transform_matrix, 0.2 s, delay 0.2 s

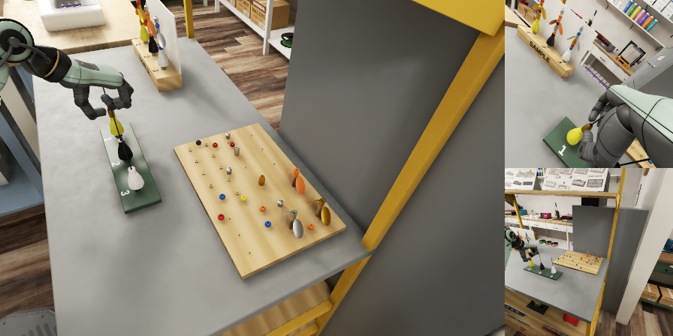R 573 138 91, 7 -1 -100, 100 0 7, 10, tips 22 35 128, 23 77 131, 8 52 89, -13 48 79. Base. Camera 408 -552 570, 48 51 -72, 77 -64 6
matrix: 0.005 0.998 0.066 0.573 1.000 -0.004 -0.011 0.138 -0.011 0.066 -0.998 0.091; gripper: 0.010; thumb: 0.022 0.035 0.128; index: 0.023 0.077 0.131; middle: 0.008 0.052 0.089; ring: -0.013 0.048 0.079
base: 0.000 0.000 0.000

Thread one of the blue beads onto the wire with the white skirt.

matrix: 0.005 0.998 0.065 0.574 1.000 -0.004 -0.011 0.135 -0.011 0.065 -0.998 0.164; gripper: 0.009; thumb: 0.023 0.036 0.128; index: 0.023 0.076 0.130; ring: -0.013 0.048 0.080
